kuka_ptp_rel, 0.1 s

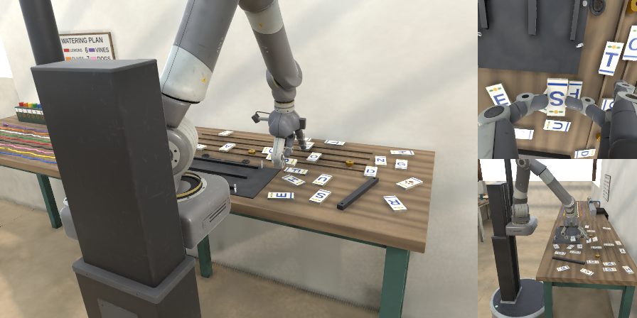R joints 62 20 50 128 -28 40 -13, 482 -101 925, 12 6 -99, 99 5 13, 27, tips 0 -27 158, 30 108 170, 0 23 160, -30 108 170. Torso joints 731. Base. Camera -522 -505 1382, 80 46 -38, 47 -88 -6

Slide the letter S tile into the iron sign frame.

PTP_REL {A1 4.20, A2 0.57, A3 4.70, A4 2.42, A5 -0.69, A6 -1.06, A7 -9.68}
GRIP(12.1)
SET_torso({t1 2.2})
